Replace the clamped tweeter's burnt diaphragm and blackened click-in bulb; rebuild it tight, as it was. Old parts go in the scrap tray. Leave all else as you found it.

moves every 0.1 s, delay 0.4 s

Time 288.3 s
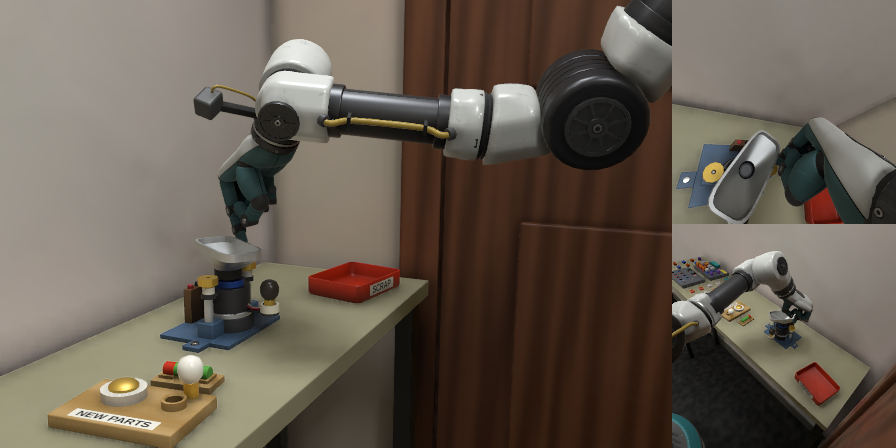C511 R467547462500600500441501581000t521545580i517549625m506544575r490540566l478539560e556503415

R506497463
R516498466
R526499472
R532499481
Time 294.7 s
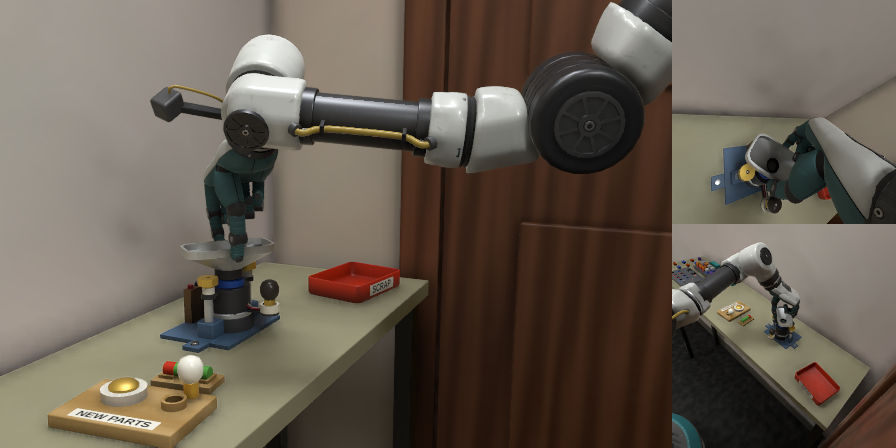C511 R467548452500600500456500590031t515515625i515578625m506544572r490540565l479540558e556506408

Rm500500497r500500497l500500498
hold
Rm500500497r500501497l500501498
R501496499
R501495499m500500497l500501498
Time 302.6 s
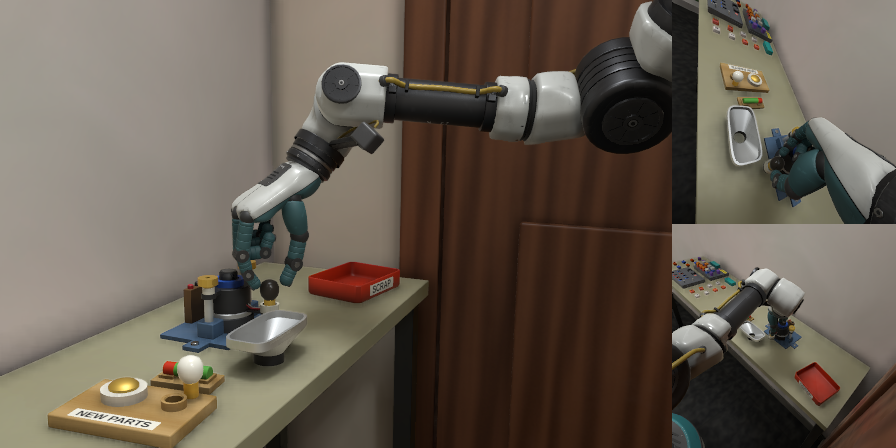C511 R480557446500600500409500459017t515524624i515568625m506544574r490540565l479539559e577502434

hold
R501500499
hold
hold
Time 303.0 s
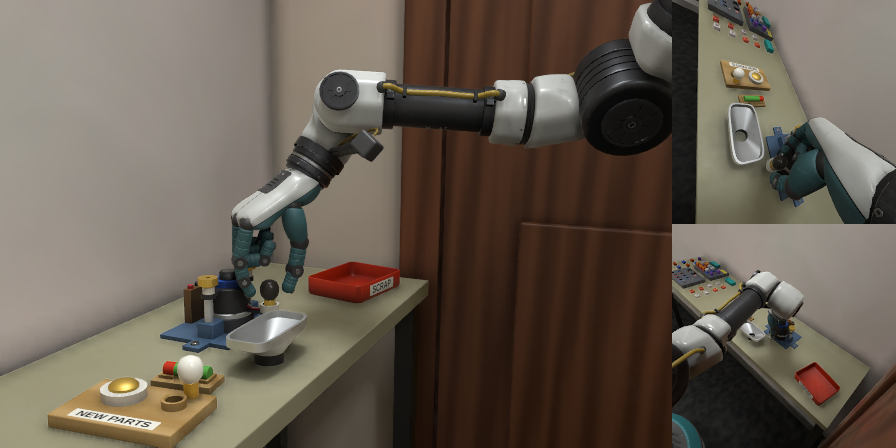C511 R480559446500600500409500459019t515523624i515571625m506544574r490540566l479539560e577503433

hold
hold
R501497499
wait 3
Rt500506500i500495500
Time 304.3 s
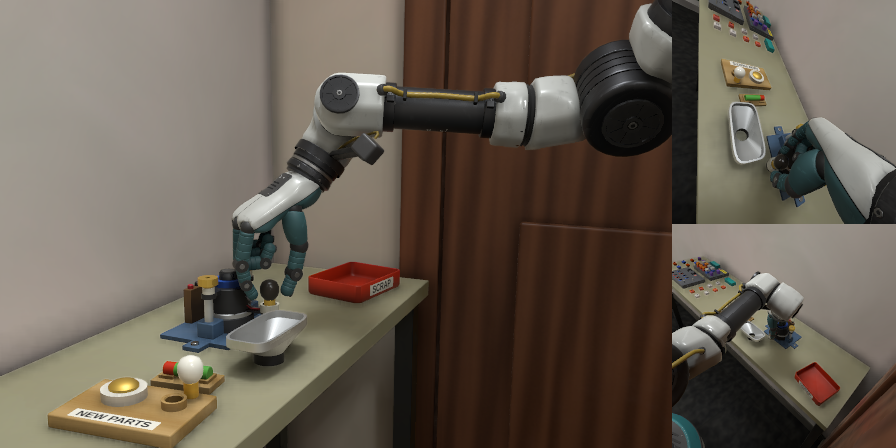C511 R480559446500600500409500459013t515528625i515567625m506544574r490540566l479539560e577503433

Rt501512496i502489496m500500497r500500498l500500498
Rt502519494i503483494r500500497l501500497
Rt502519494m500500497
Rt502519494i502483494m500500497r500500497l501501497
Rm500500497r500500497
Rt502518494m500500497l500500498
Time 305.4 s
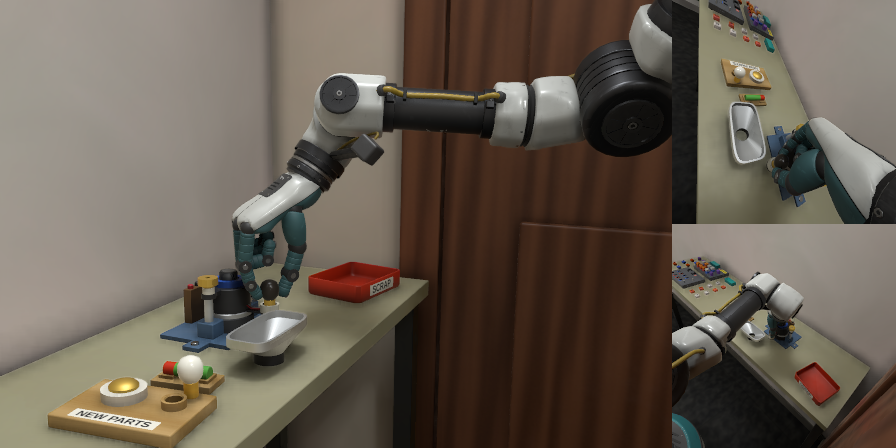C511 R480560446500600500409500459008t515531624i515563625m506544567r490540560l479540554e577503433

R500490499m500501498r499501498
R501492499
R501495499
Rm500500499r500502499l500501499
hold
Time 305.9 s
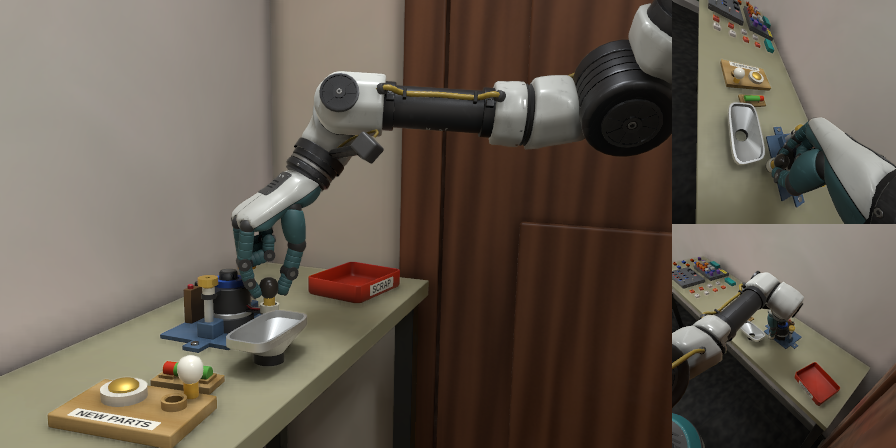C511 R480558446500600500409500459007t516531624i515563625m507544564r490541557l479541552e577503434

hold
R501495499
R501490499500501499500
R503482503500505500500
R505478508500511500500
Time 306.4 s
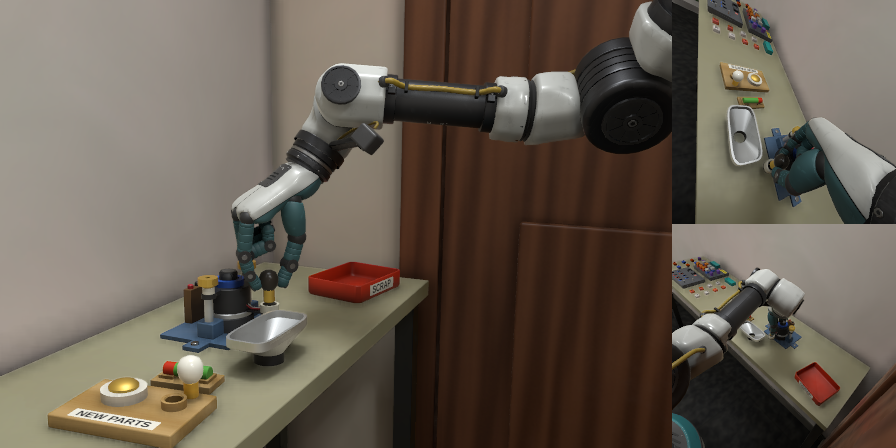C511 R480557446500600500409500459008t516531624i515563625m507545563r490543556l478542551e577502434

R510482517500519500500
R514490526500525500500
R516498531500529500500
R516503532500531500500
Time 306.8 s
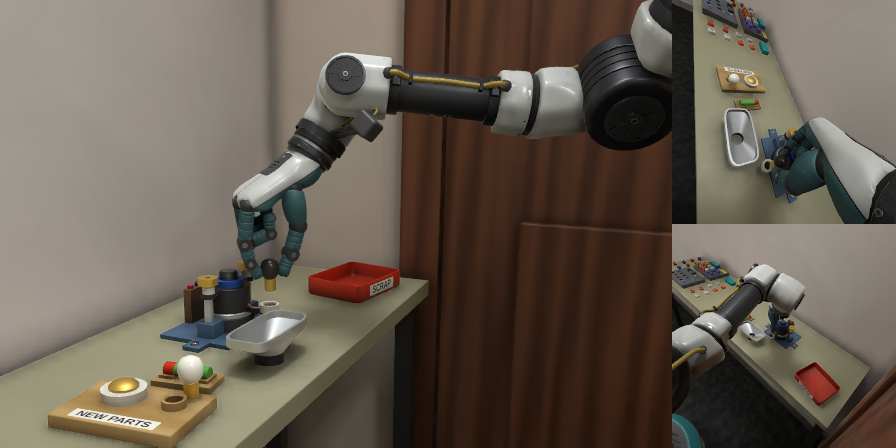C511 R481551448500600500406500466008t516531624i515563625m507545562r490543556l478542551e580501437

R516505532500532500500
R517506532500532500500
R516506532501531500500
R517506532501531500500
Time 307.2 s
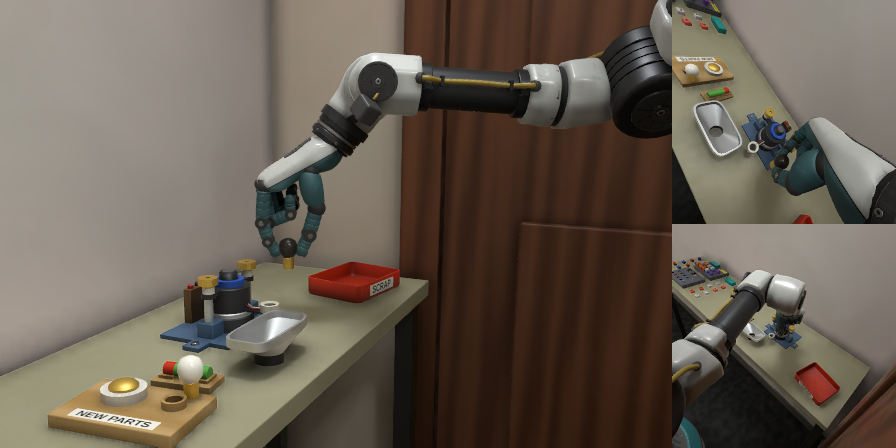C511 R487550460500600500400500505008t516531624i515563625m507545562r490543556l478542551e589498442

R517507531500531500500
R516506531500531500500
R515507531500531500500
R515506530501530500500
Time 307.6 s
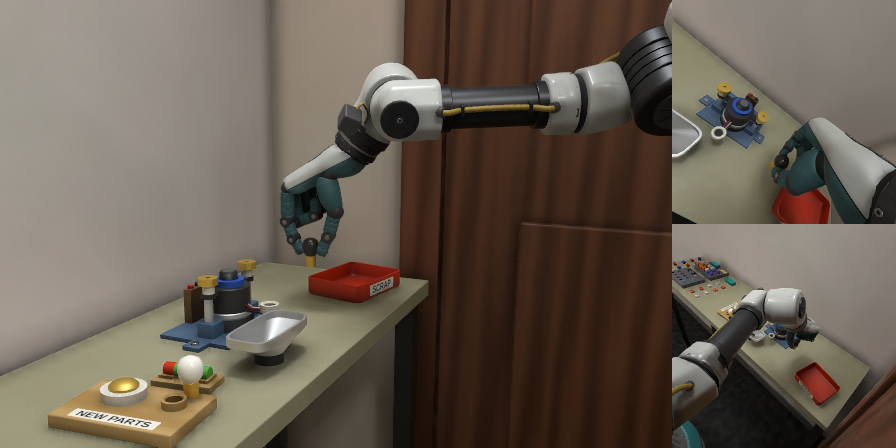C511 R494553474500600500412500548008t516531624i515563625m507545562r490543556l478542551e594498443

R512506522501523500500
R507505513500515500500
R503502505500507499500
hold
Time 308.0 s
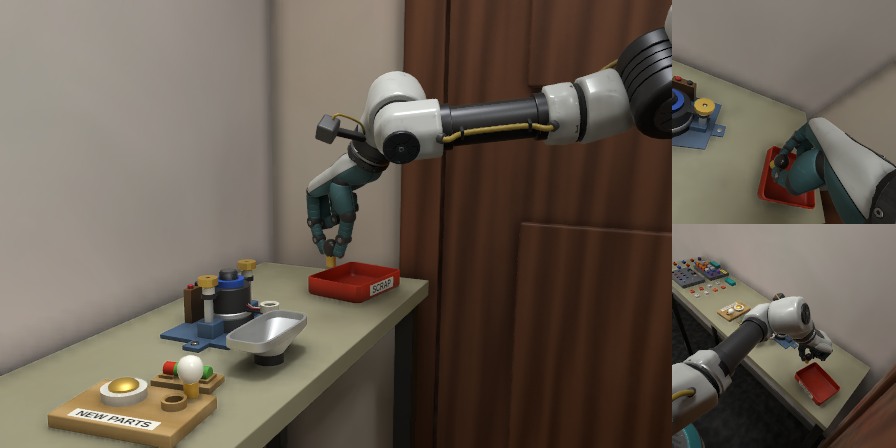C511 R500556487500600500440500580008t516531624i515563625m507545562r490543556l478542551e592499442

R500498499501500500500
hold
hold
hold
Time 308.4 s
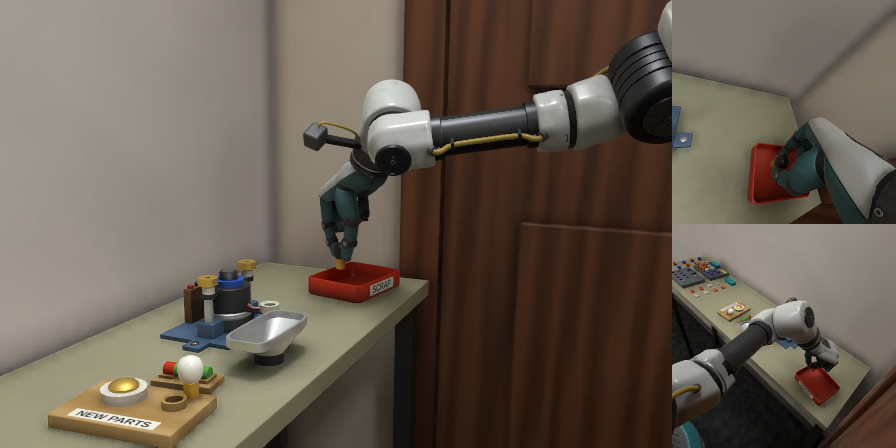C511 R502558491500600500452500588008t516531624i515563625m507545562r490543556l478542551e590500440

R501504499
R501510499
R501516499500501500500
R501517499
R501514499500500500500
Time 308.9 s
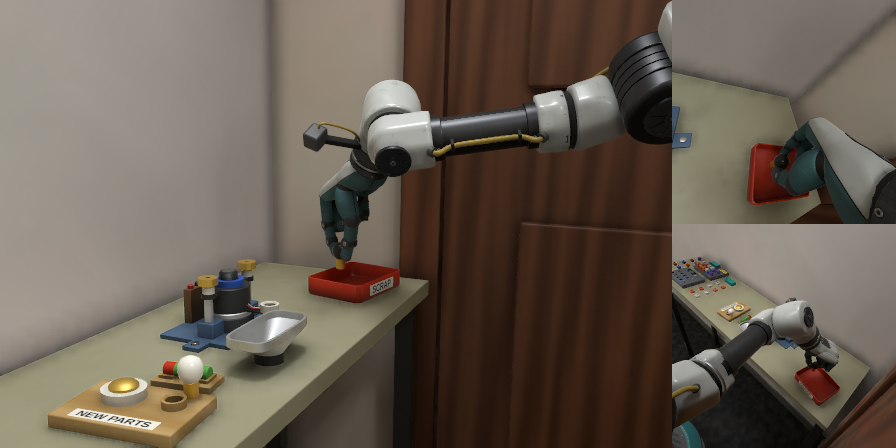C511 R502558491500600500452500588008t516531624i515563625m507545562r490543556l478542551e590500440

R501508499
hold
R500500499
R500499499
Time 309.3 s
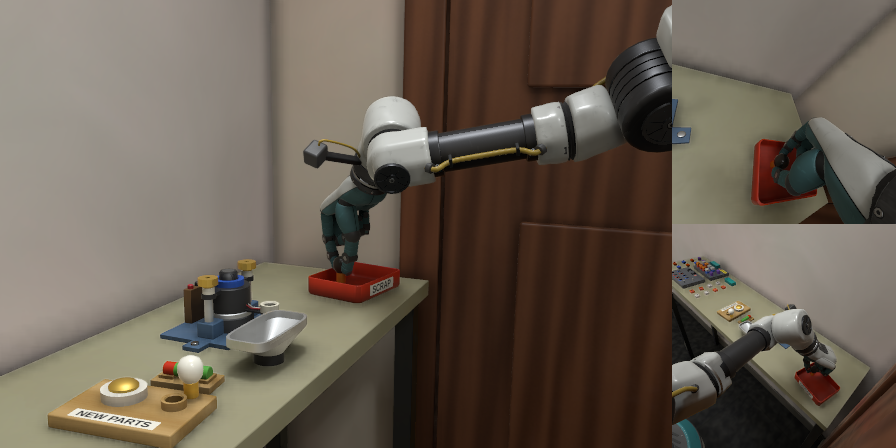C511 R502565491500600500453500588008t516531624i515563625m507545562r490543556l478542551e588503437

hold
hold
hold
R501498499t500513496i502486496
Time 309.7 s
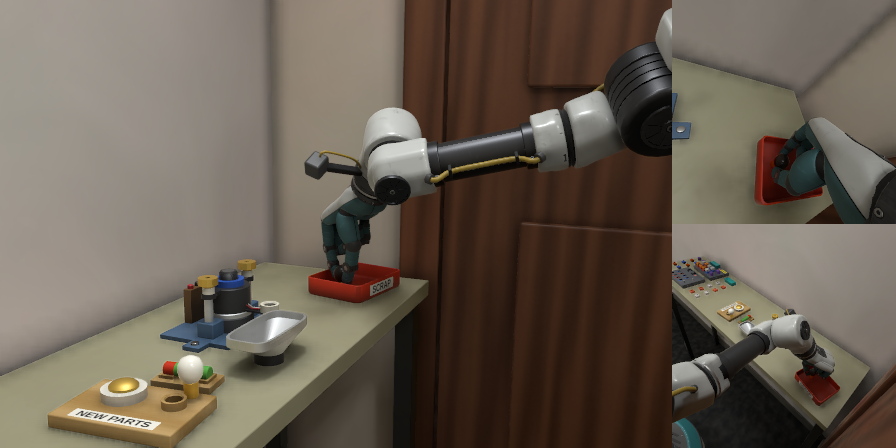C511 R502567491500600500452500588008t516531624i515563625m507545562r490543556l478542551e587503436

Rt500504499i501495499
Rt500499500i500501500
R500498499t500497500i500503500
Rt500495500i500505500
R500497499t500494500i500506500m500499505r500498504l500498503
R500494499i500504500m500499506l501497505
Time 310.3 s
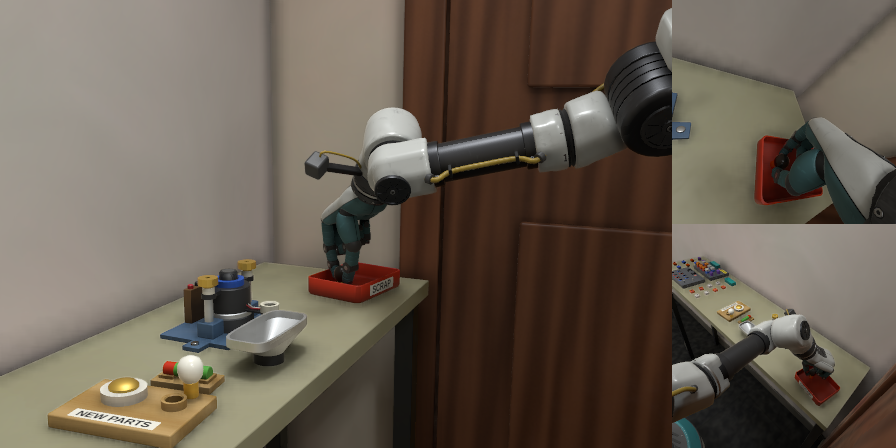C511 R502567491500600500452500588009t515530624i515563625m507545562r490543556l478542551e587503436

R500490499t500498500m500501507r500498507l500499503
R499484498m500500506r500500504l501499505
R497477497m500500502r500500503
R491471490m500500502r500500502l501499504
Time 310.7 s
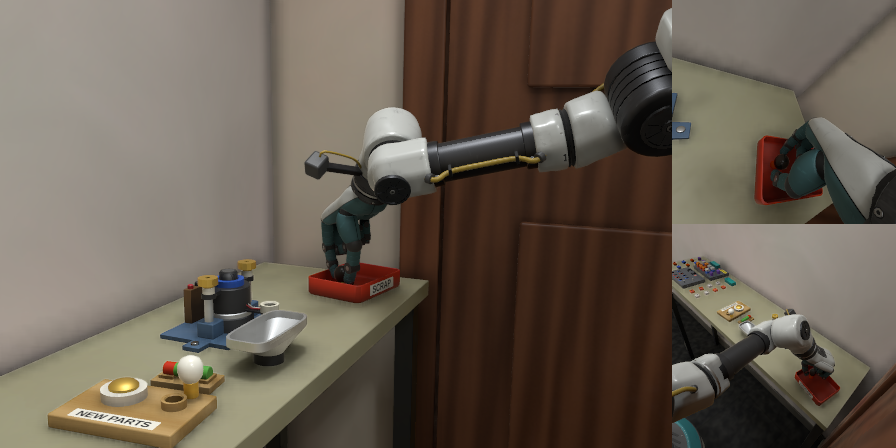C511 R502566491500600500452500588017t515525624i515569625m507544565r490542557l478541552e588503437

R483468483m500500502r500500502l500500502
R473471474r500500502
R466477468l500500501
R463482464m500500502r500499501
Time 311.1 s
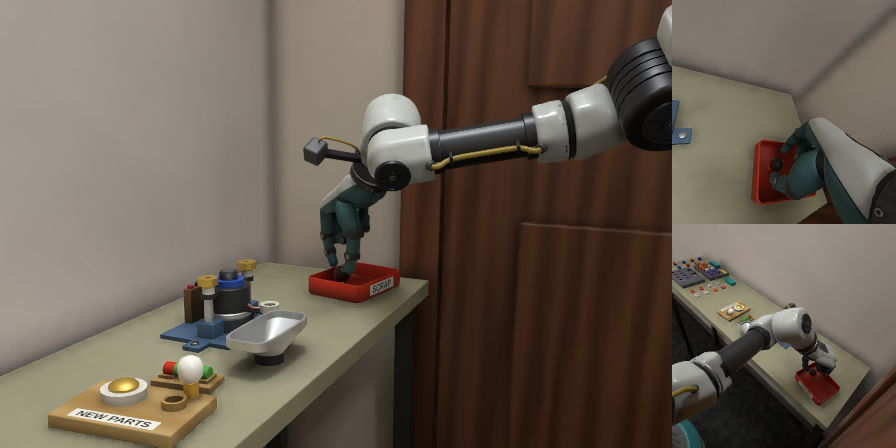C511 R501560491500600500452500588019t515524624i515570625m507544571r490541563l479539558e589501439

R463484464r500499501
R464488465
R467493468
R473503473
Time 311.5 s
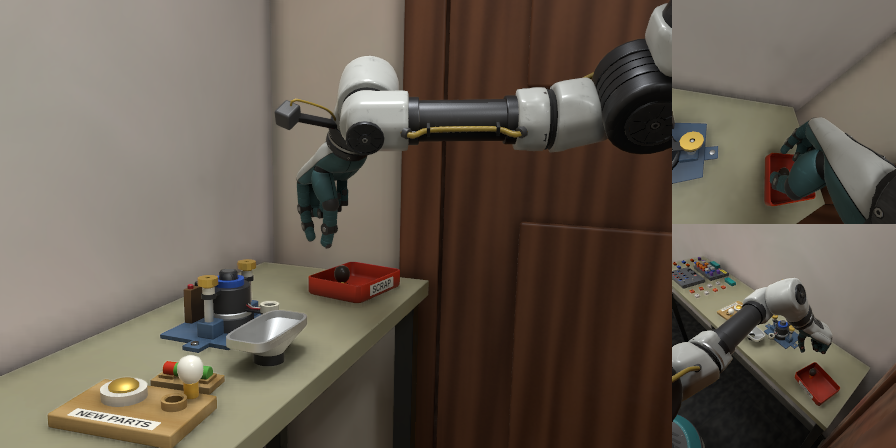C511 R490549480500600500452500588018t515524624i515570625m507544573r490541565l479539559e578504431

R481512480
R491517489
R497515495
R500512499
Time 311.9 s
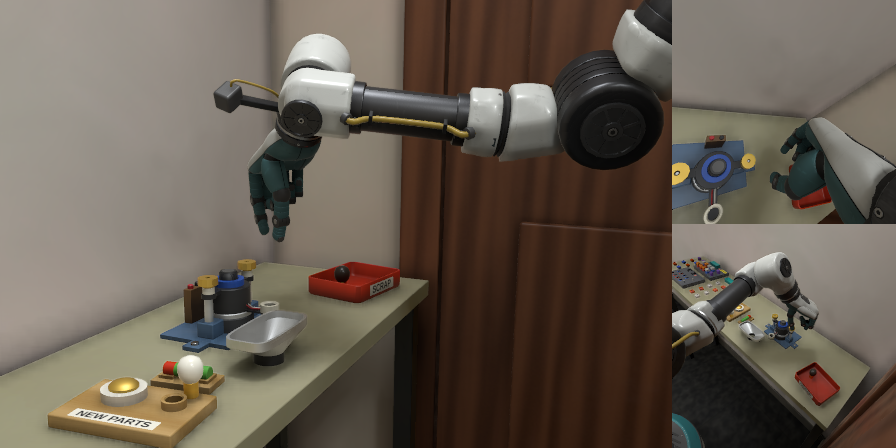C511 R476546466500600500452500588018t515524624i515570625m507544574r490540566l479539560e563506418

R501508499
R501503499
R501500499
hold
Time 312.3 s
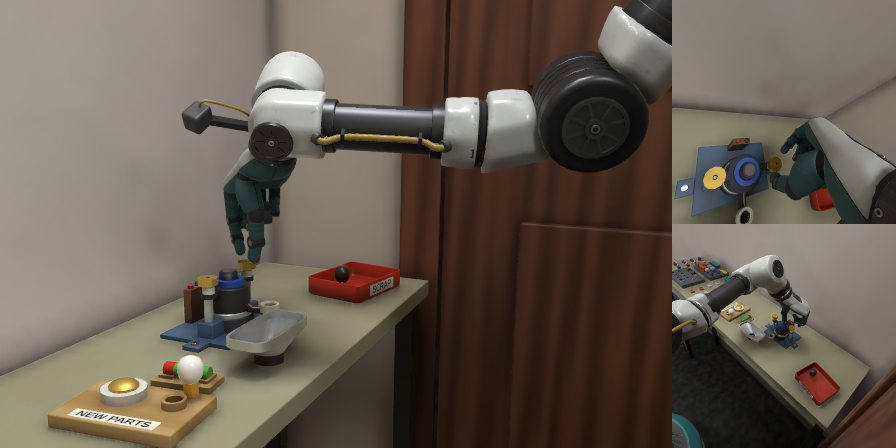C511 R472553462500600500452500588018t515524624i515570625m507544574r490540566l479539560e560506414

hold
R501498499500498500500t500504500i500495500
R501498499500496500500
R501498499500494500500t500504500i500495500
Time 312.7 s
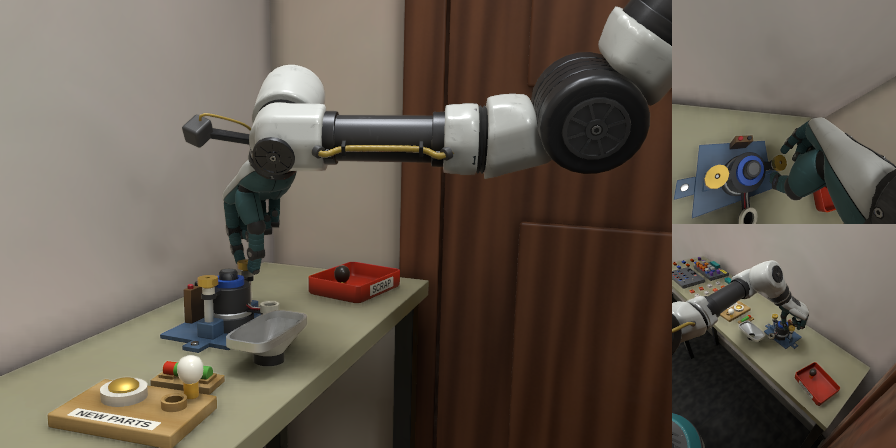C511 R471555462500600500452500588018t515524624i515570625m507544574r490540566l479539560e560506414

R501498499500493500500t500504500i500495500
R502498499500492500500i500495500
R501498499500490500500t499499500i500495500
R501498499500484500500t500504499i501495498
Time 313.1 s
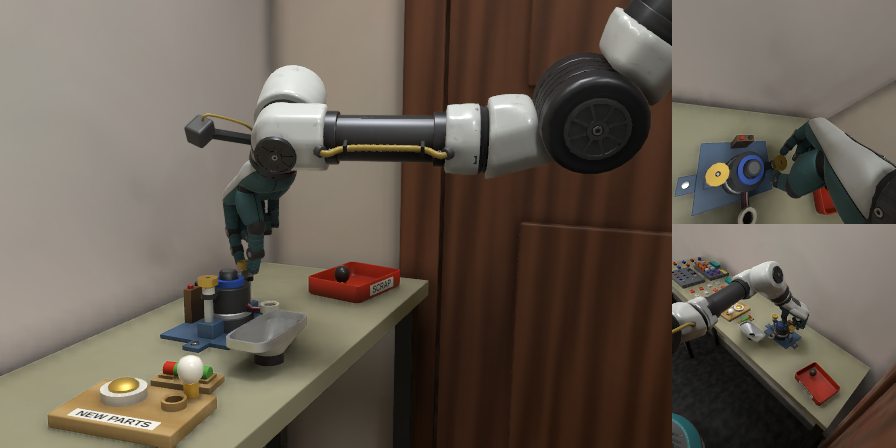C511 R471555462500600500448500585013t515527624i515566625m507544574r490540566l479539560e561507415

R501498500500476500500t500512497i502488496m500500497r500501498l500500498
R502498499500465501500t501520494i503481493r500500497l501500497
R501498499500457501500t501520493i503481493m500500497
R501497499500455500500t501520494i503480493m500500497r500500497l501501497
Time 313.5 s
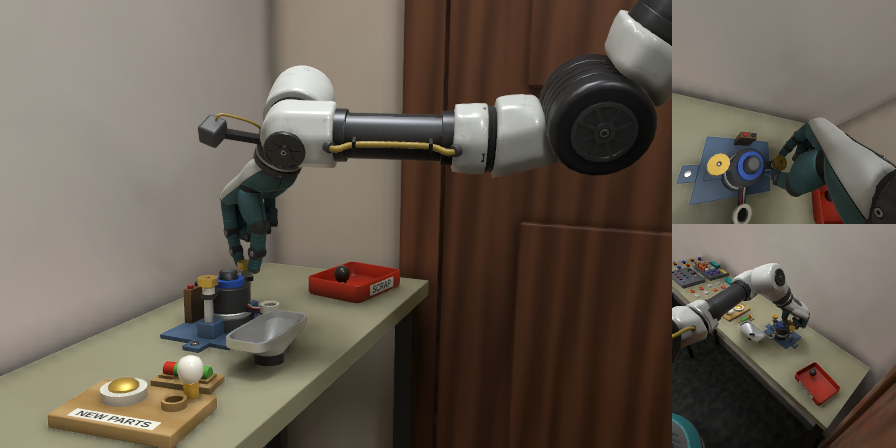C511 R471555462501600500435500576011t516527624i515563626m507544574r490540566l479539560e564507417

R501497500500456500500m500500497r500500497
R501497500499458500500m500500497l500500498
R501498500499459500500m500500497r500500497l500500498
R501498499500465500500
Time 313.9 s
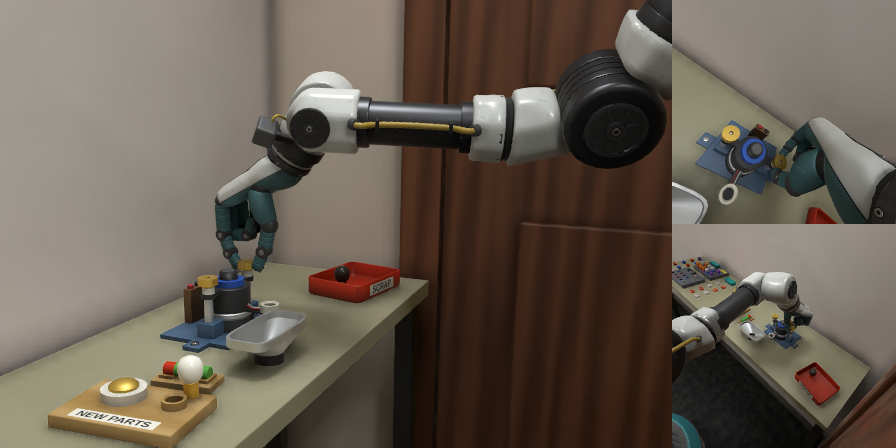C511 R472555462501600500405501530008t516530624i515563625m507544571r490540563l479539557e570504427

R501497499500480501500i504479492m500500497r500501497l500501498
hold
Rm500500497l500501498
Rm500500497r499501498
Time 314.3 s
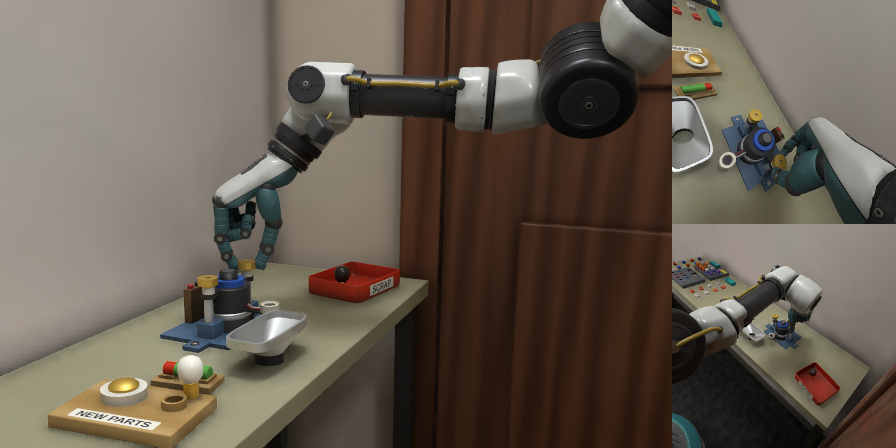C511 R471555462501600500403501474008t516530624i515563625m507544567r490540559l479540554e564497434

hold
hold
Rm500501499r500502499l500501499
R502497499
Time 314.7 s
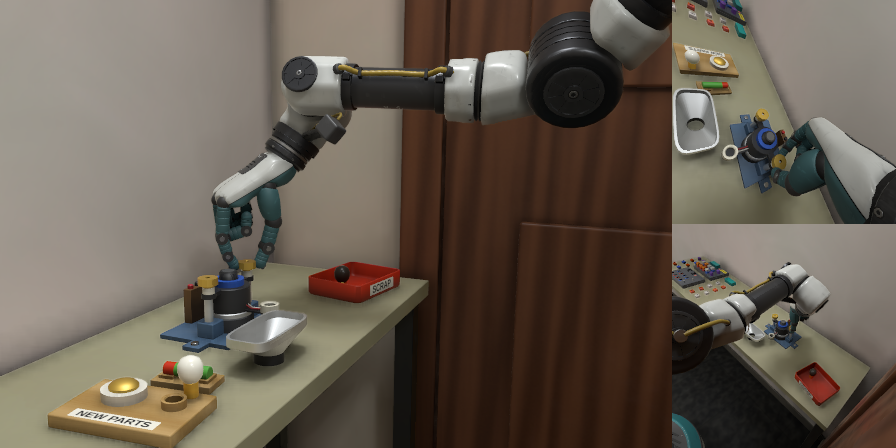C511 R471555462500600500405500469008t516530624i516563625m507544564r490541557l478541552e564496434

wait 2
R502498499t500512497i501487496
Rt500502500i500498500
Rt500498500i500502500
Rt500496500i500504500
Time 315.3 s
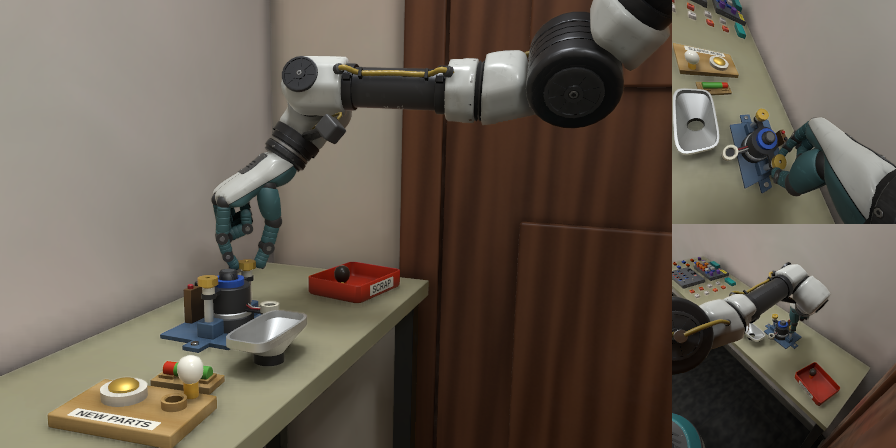C511 R471555462500600500405500469009t515530624i516563626m507545562r490543556l478542551e564496434

Rt500496500i500504500
R502498499500501500500
R506498500500507500500i500502500m500500501r500499501l500499501
R510499499500515500500m500499505r500500503l500498504
R511499492500519500500m500498507r500498505l500499503
R511499486500520500500i500497499m500499506
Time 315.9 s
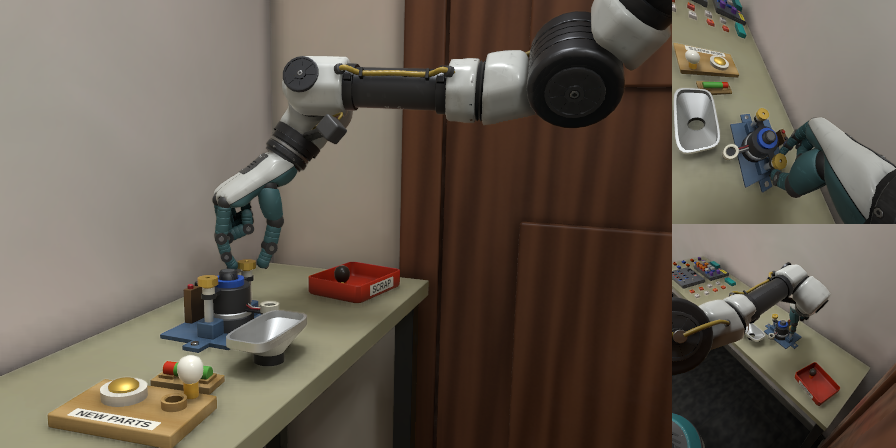C511 R472555462500600500405500469015t515526624i516568626m507545562r490543556l478542551e564496435

R511499485500519500500i500494499r500498503l501500502
R513499489500519500500i500492499r500500502
R514499497500515500500i500491498r500500501
R513499504500511500500i500491498r500500501l500499501
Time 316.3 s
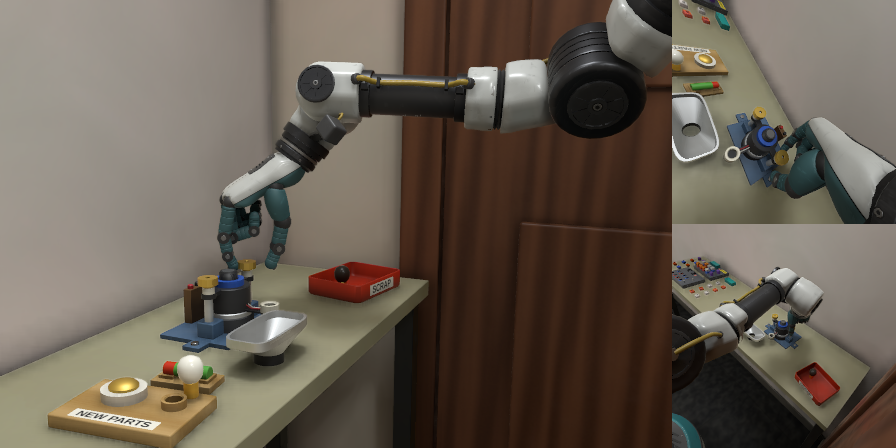C511 R475555461500600500401500489019t515525624i515574626m507544568r490542559l478541554e573501434

R509498512
R505498516
R498499515i499502501
R493499511i499503501
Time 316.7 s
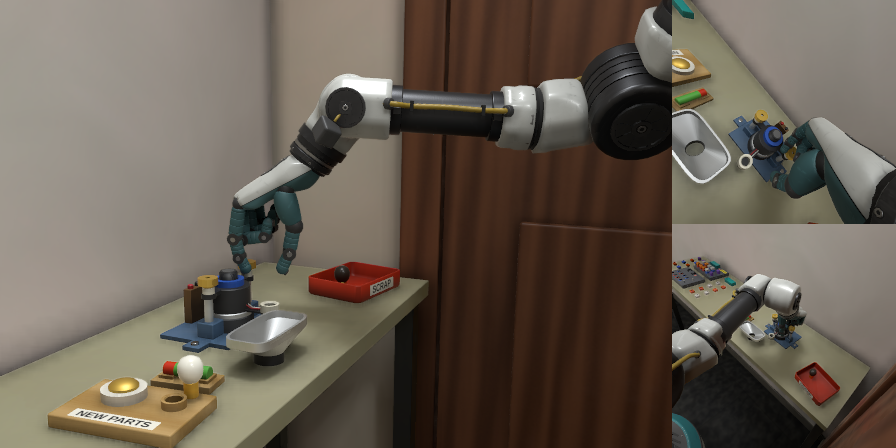C511 R479555457500600500401500512016t515525624i516568625m507544570r490541562l478540555e581504433

R488498504i500504501m499500501r500500501l501500501
R486498498i500505501
R487498492i500506501
R490498485500500500500i500506501
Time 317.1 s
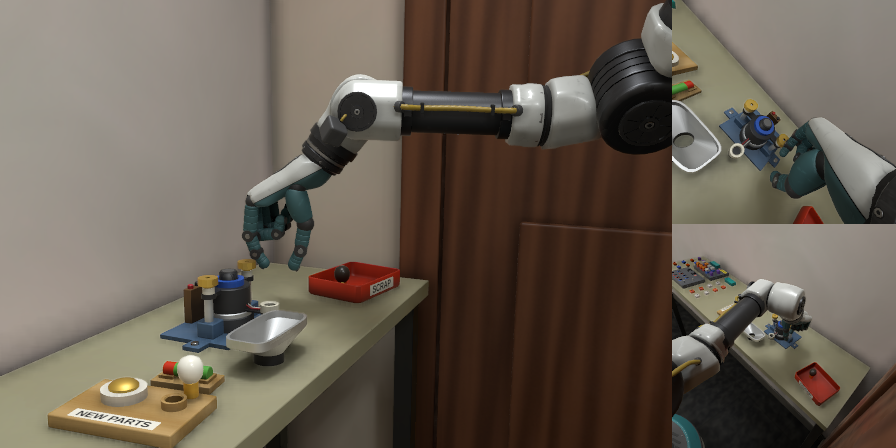C511 R480555464500600500401500515014t515525625i516564624m507544570r490541562l478539556e580502435

R495498480
R502499480
R509499485i502495500
R514499491i501494500
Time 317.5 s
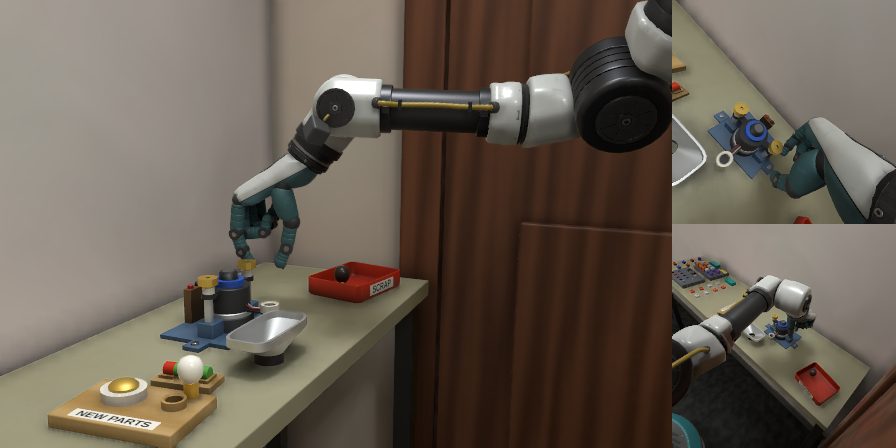C511 R475555464500600500401500516017t515525625i514570626m506544570r490541563l479539557e574503432

R516498499i501494499
R515498506i500494499
R510498512
R505498517i499498499
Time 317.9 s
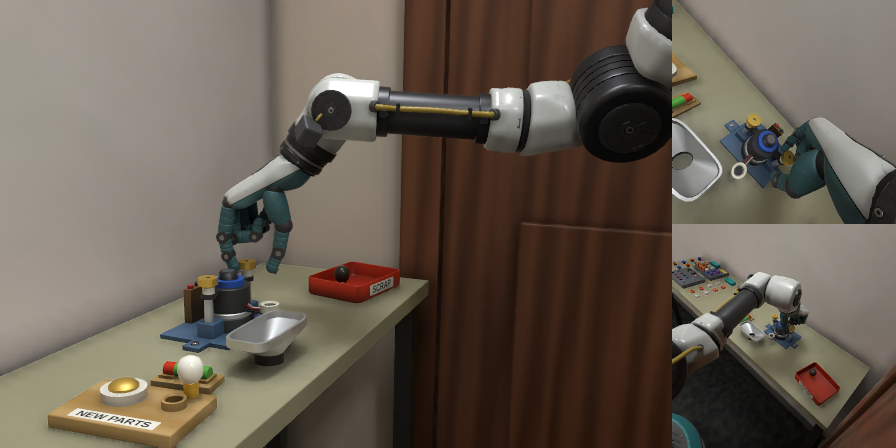C511 R476555457500600500401500516019t515525624i516574626m506544570r490541563l479539557e578505431

R498499516i498501500
R493499513i498504501
R488498506i498505501
R486498499i499505501
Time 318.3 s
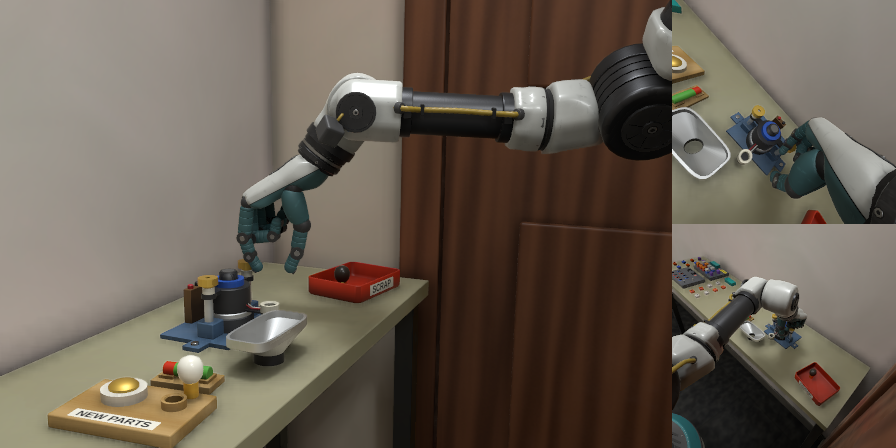C511 R481554460500600500401500515014t515525624i517564625m506544570r490541563l479539557e582503435

R487498491i499505501
R490498485
R495498481i500503500
R502499481i501498499
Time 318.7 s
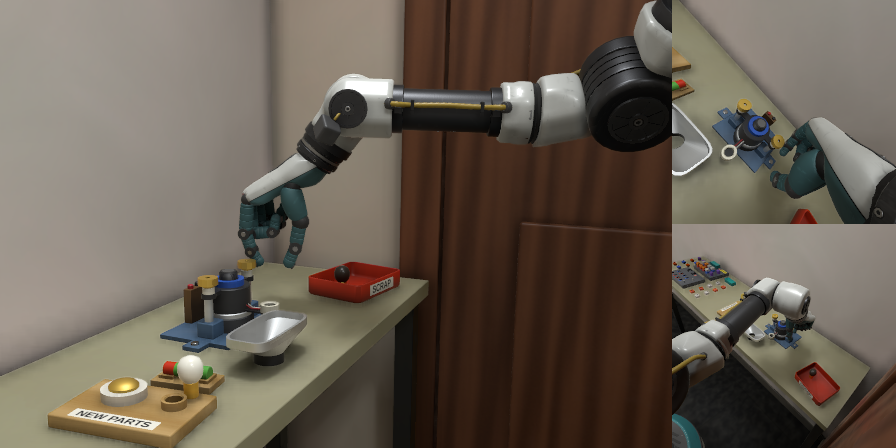C511 R478555465500600500401500516015t515525625i515565625m506544570r490541563l479539557e576502434

R509499485i502495499
R514499491i502493499
R516498499i501493499
R515498506i500493499
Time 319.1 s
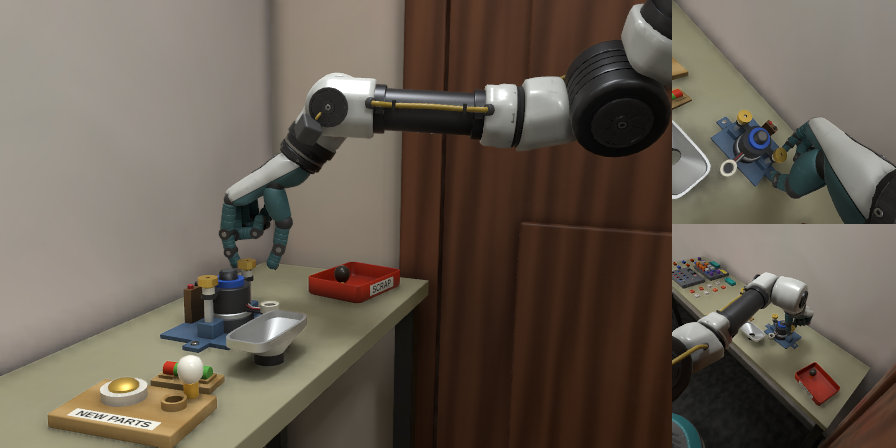C511 R474554460500600500401500516019t515525624i514575626m506544570r490541563l479539557e575504430

R511498513i499493499
R506498517
R499499516i499501500
R493499512i499503501
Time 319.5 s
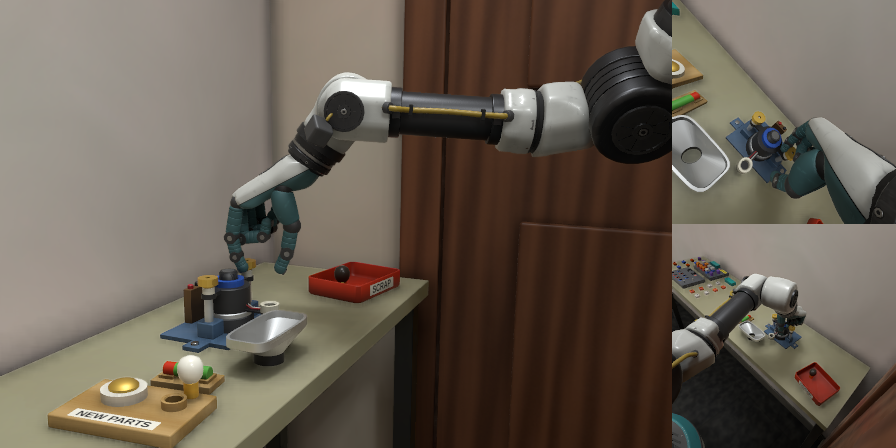C511 R479554457500600500401500515017t515525624i517571625m506544570r490541563l479539557e581504433

R488498506i499504501
R486498499i499505501
R487498491
R489498487i500505501
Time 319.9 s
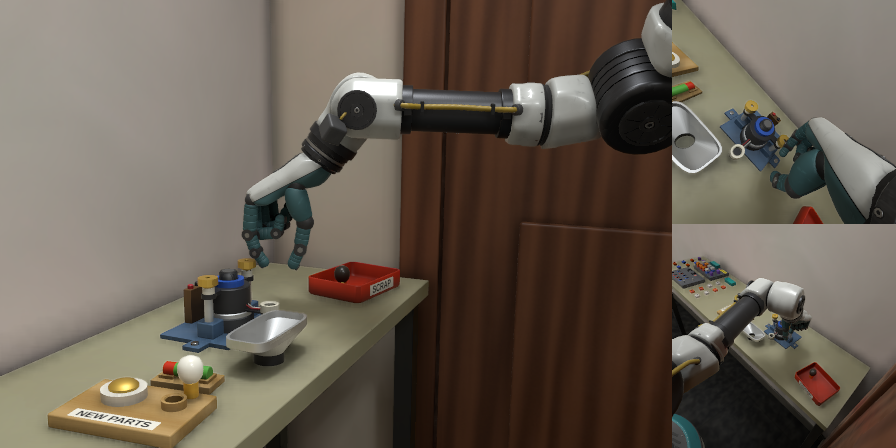C511 R480554464500600500401500516014t515525625i516564624m506544570r490541563l479539557e580502435

R489498488
R490499493
R494498498
Ri500498500m500500502r500500501l500500501
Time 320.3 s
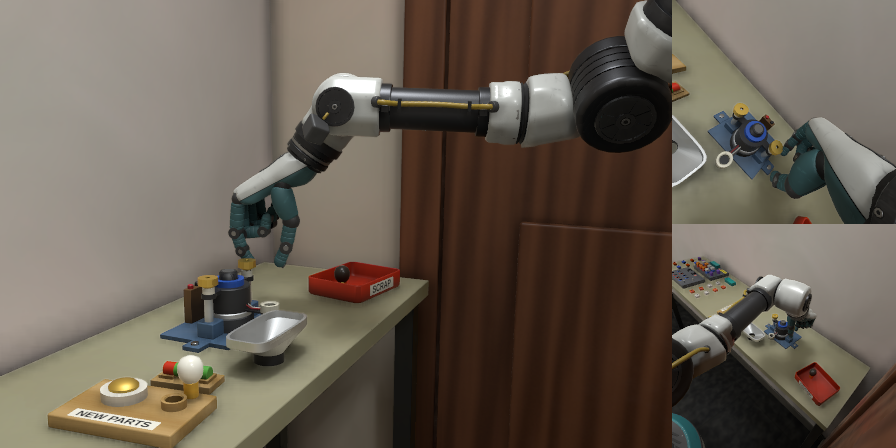C511 R475554464500600500401500516017t515525625i514570625m506544570r490541563l479539557e574503432

Rr500500502l500500502
Rm500500502
Rm500500502
Rm500500502r500499501l500500501
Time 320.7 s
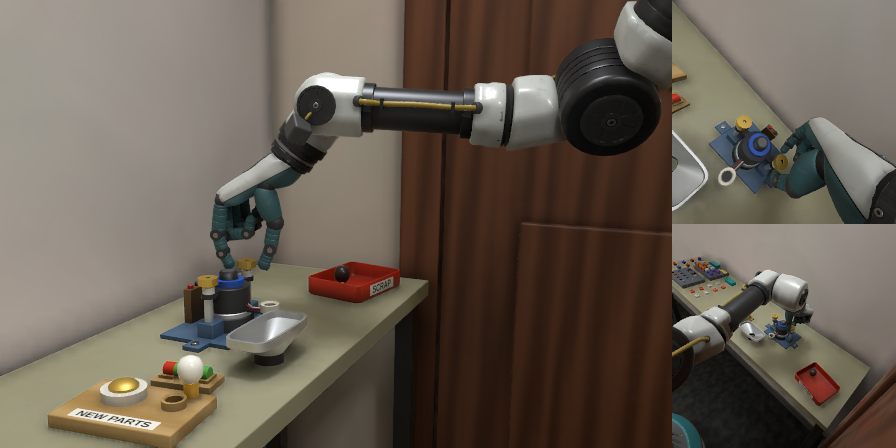C511 R472554462500600500401500516017t515525625i515571626m506544570r490541563l479539557e570503430

hold
Rt500505500i500493500
hold
Rt500505500i500493500
